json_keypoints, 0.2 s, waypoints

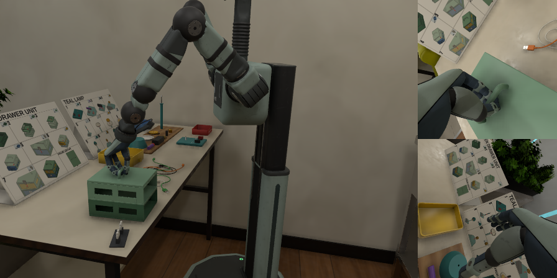R 407 -312 1098, 1 0 -100, 98 18 1, 81, tips 13 -10 103, 18 89 104, 3 90 105, -11 90 102. L 474 248 930, -22 12 -97, -85 46 25, 0, tips 12 -29 104, 17 -37 102, 4 -40 102, -10 -40 102. Base. Camera 391 1247 1323, -18 -95 -27, -98 17 4
{"right": {"points": [405.6, -311.9, 1218.1, 357.8, -321.3, 1097.4, 456.9, -303.6, 1098.7], "thumb": [12.5, -10.4, 103.3], "index": [17.8, 89.0, 104.3], "middle": [3.3, 89.6, 105.3], "ring": [-10.5, 89.9, 102.2]}, "left": {"points": [499.8, 233.5, 1046.5, 465.0, 252.3, 932.7, 482.1, 243.2, 927.7], "thumb": [11.9, -29.3, 104.0], "index": [17.2, -36.6, 102.3], "middle": [3.6, -39.8, 102.2], "ring": [-10.1, -39.9, 101.8]}, "base": [0.0, 0.0, 0.000]}

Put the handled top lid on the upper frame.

{"right": {"points": [407.8, -310.7, 1218.0, 359.7, -320.4, 1097.5, 458.7, -302.7, 1098.5]}, "left": {"points": [497.6, 235.9, 1037.0, 461.1, 254.8, 923.8, 478.1, 245.7, 918.6], "thumb": [13.8, -40.8, 100.5], "index": [17.2, -37.0, 102.7], "middle": [3.3, -42.2, 103.9], "ring": [-10.2, -40.0, 101.9]}, "base": [0.0, -0.1, 0.000]}
